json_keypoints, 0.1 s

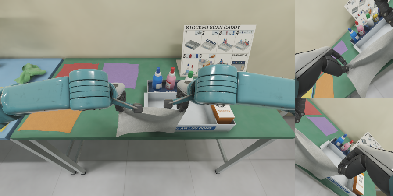R 424 -114 204, 0 0 -100, 100 0 0, 0, tips 14 33 124, 21 44 124, 8 50 125. L 413 89 203, 1 0 -100, -100 0 -1, 0, tips 17 -45 123, 20 -60 124, 2 -48 124. Base. Head 0 49. Camera 134 0 577, 66 0 -75, 0 -100 0
{"right": {"points": [423.3, -113.9, 324.2, 413.5, -114.1, 204.2, 433.5, -114.2, 204.2], "thumb": [13.6, 33.4, 123.6], "index": [20.8, 44.4, 123.6], "middle": [8.3, 50.2, 124.6]}, "left": {"points": [412.6, 88.9, 323.4, 403.2, 89.2, 203.3, 423.2, 89.1, 203.4], "thumb": [16.6, -45.4, 122.8], "index": [20.3, -60.2, 123.9], "middle": [2.1, -48.3, 124.2]}, "base": [0.0, 0.0, 0.000], "head": [-0.001, 0.851]}

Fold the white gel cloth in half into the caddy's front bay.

{"right": {"points": [420.0, -142.6, 321.8, 410.0, -143.2, 201.8, 430.0, -143.2, 201.8], "thumb": [18.6, 66.5, 108.7], "index": [17.9, 25.4, 112.8], "middle": [5.4, 39.8, 119.1]}, "left": {"points": [409.1, 59.9, 320.4, 399.6, 59.9, 200.4, 419.6, 59.8, 200.5], "thumb": [19.2, -72.1, 107.7], "index": [19.8, -43.7, 117.2], "middle": [4.6, -39.7, 119.3]}, "base": [-0.2, 0.0, 0.000], "head": [-0.003, 0.851]}
